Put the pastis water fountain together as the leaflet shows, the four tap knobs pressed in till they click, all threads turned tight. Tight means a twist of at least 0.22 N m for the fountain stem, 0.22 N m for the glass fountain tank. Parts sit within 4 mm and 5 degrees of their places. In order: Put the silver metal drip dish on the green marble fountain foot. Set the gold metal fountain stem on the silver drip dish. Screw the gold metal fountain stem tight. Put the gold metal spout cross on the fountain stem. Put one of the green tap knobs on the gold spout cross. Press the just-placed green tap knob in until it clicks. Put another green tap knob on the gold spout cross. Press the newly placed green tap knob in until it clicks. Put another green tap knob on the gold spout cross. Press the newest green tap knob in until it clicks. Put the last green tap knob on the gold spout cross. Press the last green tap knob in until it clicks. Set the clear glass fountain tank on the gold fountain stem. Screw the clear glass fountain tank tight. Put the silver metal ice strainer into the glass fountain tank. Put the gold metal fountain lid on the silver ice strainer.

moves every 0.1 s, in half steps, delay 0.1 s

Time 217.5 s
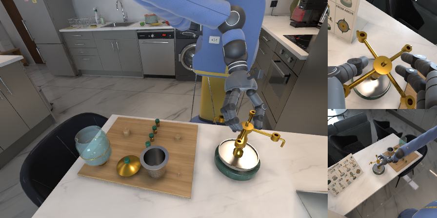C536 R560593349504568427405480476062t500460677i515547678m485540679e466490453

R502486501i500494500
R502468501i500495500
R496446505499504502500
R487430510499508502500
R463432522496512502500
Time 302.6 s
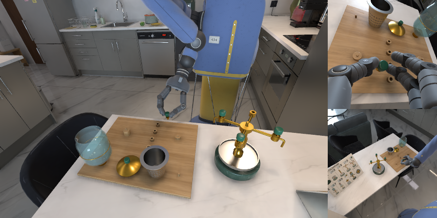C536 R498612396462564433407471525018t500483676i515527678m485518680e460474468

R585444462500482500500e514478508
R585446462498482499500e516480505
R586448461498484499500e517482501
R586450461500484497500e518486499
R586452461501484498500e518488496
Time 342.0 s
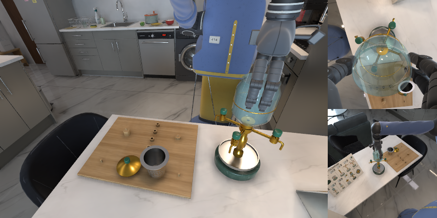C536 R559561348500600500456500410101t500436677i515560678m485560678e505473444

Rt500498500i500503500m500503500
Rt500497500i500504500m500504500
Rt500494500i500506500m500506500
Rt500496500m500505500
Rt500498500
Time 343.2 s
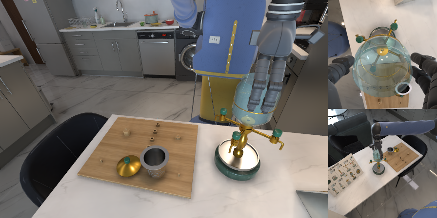C536 R559562348500600500468500405114t500431677i515567678m485567678e506471445

R503496502500398500500
R503496502500396500500
R502496501500396500500e522474514
R502500501500398500500
R502498501500398500500e526472518
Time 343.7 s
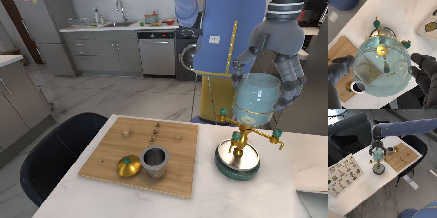C536 R559561348500600500559500419114t500431677i515567678m485567678e511463449

R502498501500398500500
R503496502500396500500
R503496502500396500500e529474518
R502498501498398499500
R503498500498398499500e534474519
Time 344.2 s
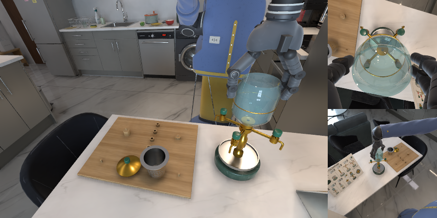C536 R559561348500600500600500504114t500431677i515567678m485567678e519455455

R502498501500398500500
R503496502500398500500
R504496501500398500500
R502498501500398500500
R502498501498398499500
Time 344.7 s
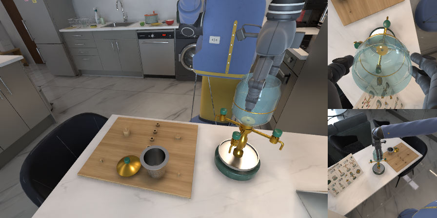C536 R559561348500600501553500585114t500431677i515567678m485567678e529448460

R502498501498400499500e535484514
R502496501500404500500
R503498502500406500500e526494505
R503498502498406499500e506502499
R500498503500406500500e496504495
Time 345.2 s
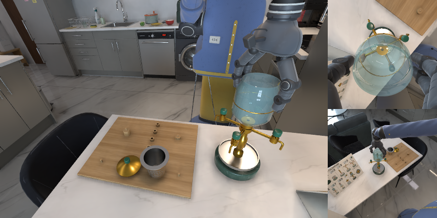C536 R559562348500600500464500593114t500431677i515567678m485567678e538443465

R502498501500408500500e496506492
R503496500500408500500e498506493
R503498502500406500500e499506494
R503496502500406500500e499506494
R502498501500406500500e498506493
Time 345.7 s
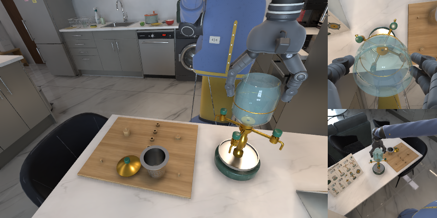C536 R559562348500600500405500531114t500431677i515567678m485567678e538443465

R502498501500408500500e499506492
R502498501500408500500e499506492
R503498502500406500500e498506493
R503496502500406500500e498506493
R503496502500406500500e501506493
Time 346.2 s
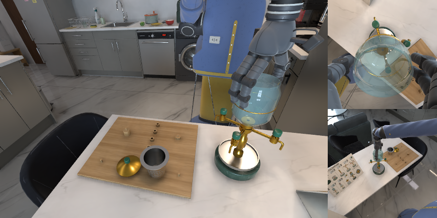C536 R559562348500600500416500446114t500431677i515567678m485567678e538443465

R500498503502414501500e501506493
R500498503502446501500
hold
R504498501500498500500
hold
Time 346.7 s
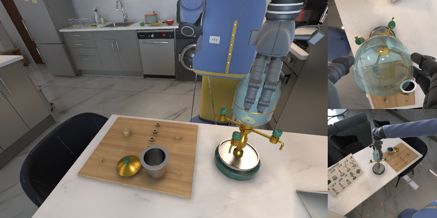C536 R559562349500600500453500412114t500431677i515567678m485567678e538442465

R502498501
hold
Rt500504500i500496500m500497500
Rt500512500i500489500m500489500
Ri500489500m500489500
Rt500505500i500496500m500491500
Rt500502500i500497500m500498500
Rt500509500i500492500m500494500
R503496502500508500500t500515500i500488500m500490500
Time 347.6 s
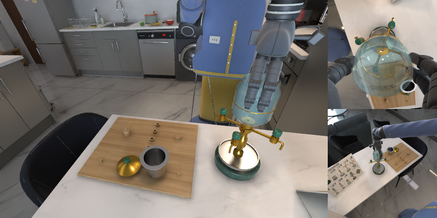C536 R559562348500600500453500412103t500436677i515562678m485561678e538443465

R503498502500546500500
R503498502499588502500t500517500i500485500m500486500
R502498501499606502500i500484500
R502498501499610502500
R503498502499610502500t500517500i500485500
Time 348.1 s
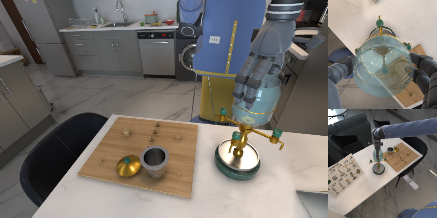C536 R559562348500600500414500449101t500438677i515561678m485561678e532445463

R504498501499610502500
R503498502499608502500
R503498502499608502500
R503498502502610501500
R504498501502610501500
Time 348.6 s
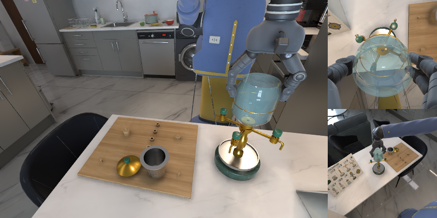C536 R559562348501600499412501548101t500437677i515560678m485560678e521452457

R504498501502608501500
R503498502500608500500
R504498501502606501500
R504498501502604501500
R504498501500604503500
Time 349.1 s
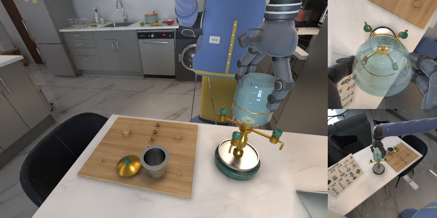C536 R559562348501600500497500600101t500437677i515560678m485560678e511461451

R503498502502604501500
R503496502500602500500
R503496502500600500500e492530481
R503498502500598500500
R504496501500598500500
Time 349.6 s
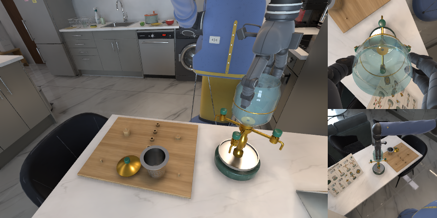C536 R559562348500600499581500559101t500437677i515560678m485560678e506470446

R503496502500596500500e501518486
R503498502500594500500e508506493
R503498502500594500500e506504495
R503496502501594498500e506504495
R503498502500596500500e504504495
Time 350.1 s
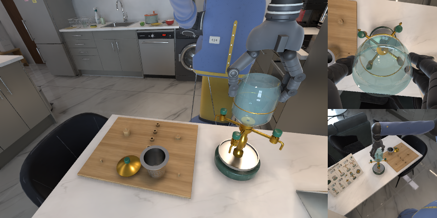C536 R559562348500600500596500472101t500437677i515560678m485560678e505473444

R503498502500596500500e504506495
R503496502500594500500e502506497
R503496502500594500500e502506497
R503498502498596499500e499506494
R503498502498596499500e501506496
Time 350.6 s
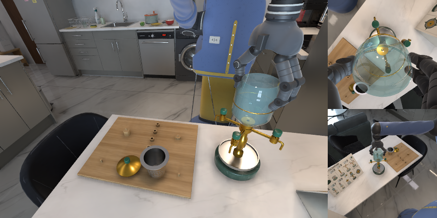C536 R559562348500600500538500407101t500437677i515560678m485560678e505473444

R503498502500594500500e504504495
R504498501499592502500e504504495
R504498501499562502500
R504496501498524499500
R504496501498504499500
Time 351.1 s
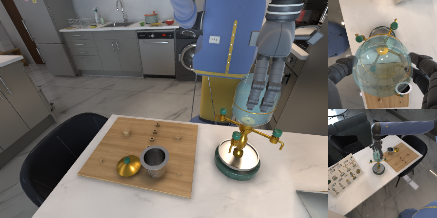C536 R559562348500600501459500409101t500437677i515560678m485560678e505473443

hold
hold
hold
Rt500511500i500492500m500492500e508498499
Rt500502500i500499500m500499500
Rt500499500i500501500m500501500e510492503
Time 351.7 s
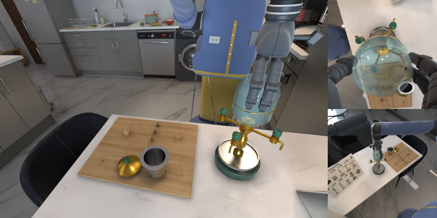C536 R559562348500600500457501410101t500437677i515560678m485560678e505473444

Rt500497500i500502500m500502500
Rt500497500i500503500m500503500
R503498502t500494500i500506500m500506500
Rt500496500m500506500
Rt500498500i500503500m500504500
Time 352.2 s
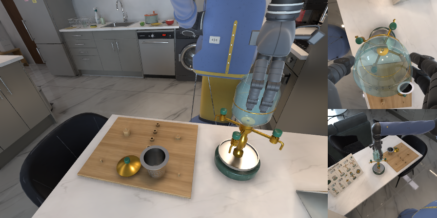C536 R559562348500600500458500409112t500431677i515566678m485565678e505472445

Rm500501500
hold
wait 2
R502498501500486500500
R502498501500448500500
R503498502500414500500e519480508
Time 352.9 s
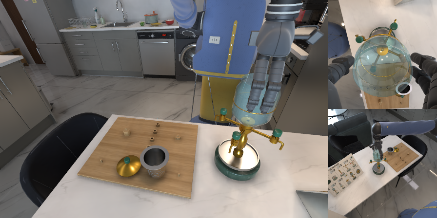C536 R559562348501600500466500406115t500431677i515567678m485568678e505471445

R504498501499400502500
R503498502499398502500
R502498501500396500500e526474512
R502498501500396500500
R502496501500398500500
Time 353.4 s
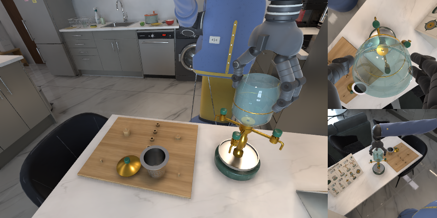C536 R559562348500600500557500418115t500431677i515567678m485568678e510464449

R502496501500398500500e531472516
R503496500500398500500
R503498502500398500500
R502498501500398500500e531474516
R502498501500396500500
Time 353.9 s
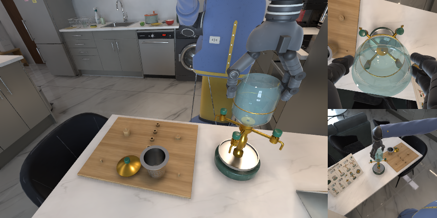C536 R559562348500600501600500500115t500431677i515567678m485568678e518456454

R503498502500396500500
R503498500498398499500e532478517
R503496500498398499500
R503496502500398500500
R503496502500398500500
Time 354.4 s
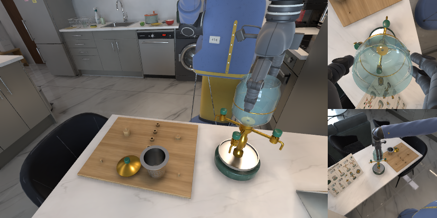C536 R559562348500600501555500583115t500431677i515567678m485568678e528448460

R502498501498398499500
R502498501498398499500
R503498502500398500500
R503498502500402500500e519498502
R502498501498406499500e500504497
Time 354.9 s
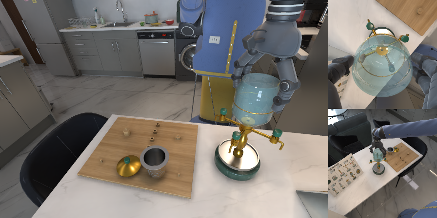C536 R559562348499600500463499593115t500431677i515567678m485568678e538443464

R502498501498408499500e495506494
R502496501500408500500e498506493
R503496502500406500500e498506493
R503498502500406500500e498506493
R503498502500406500500e499506492
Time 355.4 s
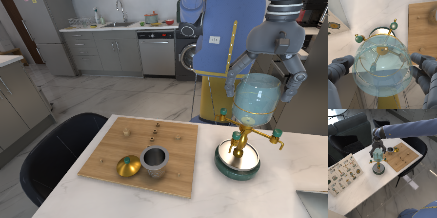C536 R559562348500600500405500530115t500431677i515567678m485568678e538443465

R502496501500406500500e499506492
R502498501500408500500e499506492
R502498501500408500500e499506492
R503498502500406500500e499506492
R503498502500406500500e501508493
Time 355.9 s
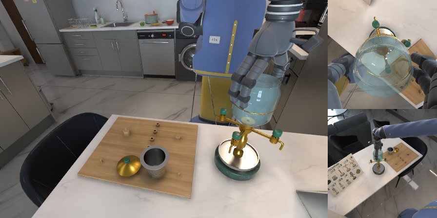C536 R559562348500600500416500445115t500431677i515567678m485568678e538443465

R502498501500414500500e501508493
R502496501500446500500
Re499506492
R503498502
hold
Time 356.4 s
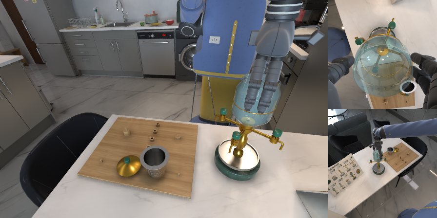C536 R559562349501600500454500411115t500431677i515567678m485568678e538443465

hold
hold
Rt500509500i500492500m500492500
Rt500513500i500489500m500489500
Ri500489500m500489500
Rt500499500i500499500m500499500
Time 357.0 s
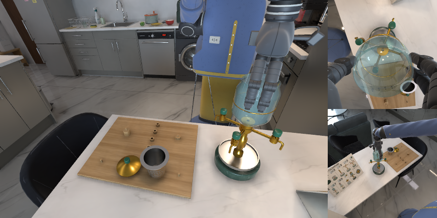C536 R559562349501600500453500412103t500437677i515562678m485562678e538443465

Rt500505500i500495500m500495500
Rt500513500i500490500m500491500
R503498502499524502500t500515500i500488500m500489500
R503498502499568502500t500518500i500485500m500486500
R502496501500600500500m500485500
R502496501500610500500
R503498502499610502500m500486500
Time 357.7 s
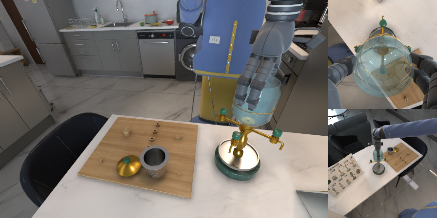C536 R559562348501600500420501440101t500437677i515561678m485561678e533444463

R503498502499608502500
R503498502500608500500
R503498502502610501500
R503498502502610501500
R503498502500608503500
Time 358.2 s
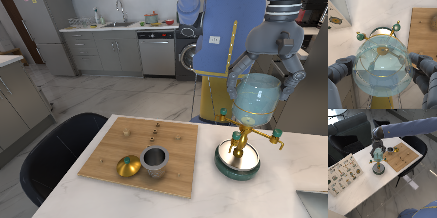C536 R559562348501600500408501539101t500437677i515560678m485560678e522451458

R503498502500608503500
R503498502500610500500
R503498502500608500500
R503498502502606501500
R504498501502604501500
